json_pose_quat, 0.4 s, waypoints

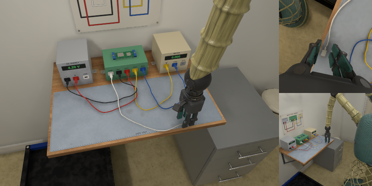R 496 -421 42, -1 0 -100, 90 -44 0, 34. Camera 289 66 755, 46 -48 -75, -71 -70 1
{"arm": {"position": [0.496, -0.421, 0.042], "rotation": [0.001, -0.850, -0.527, 0.003], "gripper": 0.034}}

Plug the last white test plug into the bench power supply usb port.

{"arm": {"position": [0.499, -0.422, 0.016], "rotation": [0.000, -0.850, -0.527, 0.001]}}
